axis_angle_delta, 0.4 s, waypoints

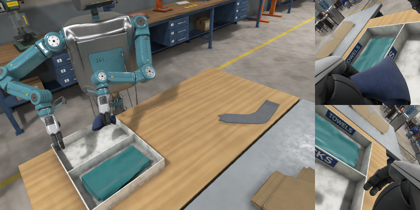R 449 -342 931, 0 0 -100, 100 0 0, 59, tips 15 10 125, 21 84 126, 4 84 125. L 417 -116 934, 0 0 -100, -99 13 0, 4, tips 21 -35 125, 21 -56 127, 6 -53 125. Base. Camera 1301 -170 1594, -77 29 -57, 41 91 -8

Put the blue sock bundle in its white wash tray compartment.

right position: 0.0 0.0 0.0; rotation: -0.07 0.99 0.16 0.8; gripper: 6.0; thumb: 0.0 0.0 0.0; index: 0.0 0.0 0.0; middle: 0.0 0.0 0.0
left position: -0.5 -3.1 -6.2; rotation: -0.11 0.80 -0.59 0.1; gripper: 0.0; thumb: 0.1 -4.1 -2.2; index: -0.3 3.1 -1.6; middle: 0.0 1.3 -0.7
base: 0.0 -0.1 0.0
